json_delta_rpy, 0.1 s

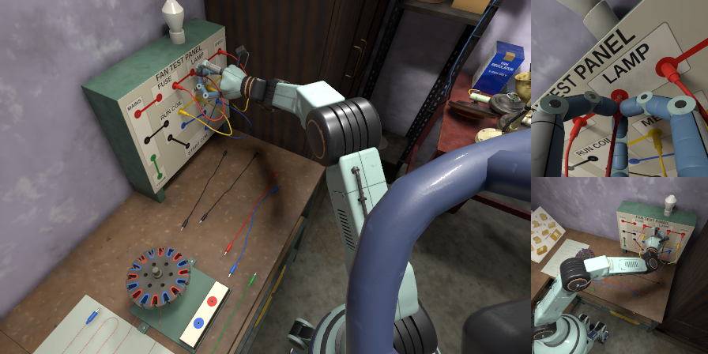R 656 -376 365, 100 9 -3, 1 -36 -93, 6, tips 0 -12 132, 8 5 132, -10 6 132. Base. Camera 141 236 852, 26 -58 -77, -88 -46 5

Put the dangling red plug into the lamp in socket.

{"arm": {"grip": 0.00, "thumb": {"thumb_x": 0.0, "thumb_y": 2.1, "thumb_z": -2.1}, "index": {"index_x": -2.1, "index_y": -0.9, "index_z": -3.1}, "middle": {"middle_x": 3.0, "middle_y": -2.0, "middle_z": -3.0}}}
